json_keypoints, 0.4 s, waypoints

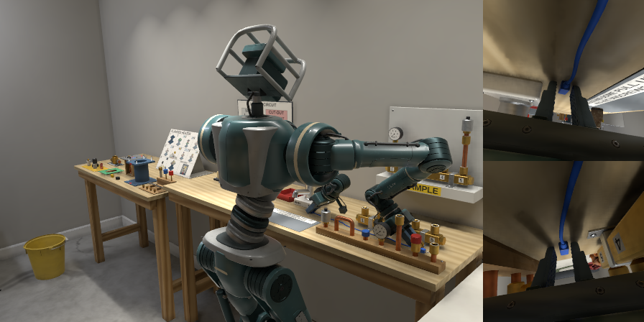R 380 -369 17, 4 -71 -70, 100 4 2, 23. L 426 107 16, 5 71 -70, -100 8 1, 22. Base. Camera -832 -907 594, 64 74 -22, 75 -66 -4
{"right": {"points": [374.6, -283.3, 100.4, 358.2, -369.9, 16.2, 401.0, -368.2, 17.0]}, "left": {"points": [419.6, 21.5, 100.0, 405.1, 108.9, 16.4, 446.7, 105.4, 16.0]}, "base": [0.0, 0.0, 0.000]}

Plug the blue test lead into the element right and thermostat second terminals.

{"right": {"points": [374.4, -282.4, 99.6, 369.4, -369.3, 16.4, 389.4, -368.5, 16.7]}, "left": {"points": [419.5, 21.7, 99.6, 415.9, 108.1, 15.8, 435.8, 106.4, 15.6]}, "base": [0.0, 0.1, 0.000]}
